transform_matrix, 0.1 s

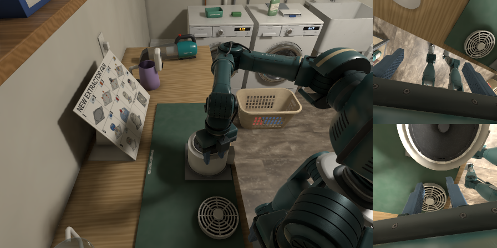R 426 -161 154, 1 0 -100, -98 -20 -1, 41. L 449 172 261, 0 0 -100, 0 -100 0, 110. Base. Camera 605 225 709, -17 -69 -70, -97 25 -2
right matrix: 0.205 -0.979 0.005 0.426 -0.979 -0.205 0.002 -0.161 -0.001 -0.005 -1.000 0.154; gripper: 0.041
left matrix: 1.000 0.002 0.001 0.449 0.002 -1.000 0.000 0.172 0.001 0.000 -1.000 0.261; gripper: 0.110
base: 0.000 0.000 0.000

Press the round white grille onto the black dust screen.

right matrix: 0.205 -0.979 0.006 0.434 -0.979 -0.205 0.005 -0.112 -0.004 -0.007 -1.000 0.138; gripper: 0.050
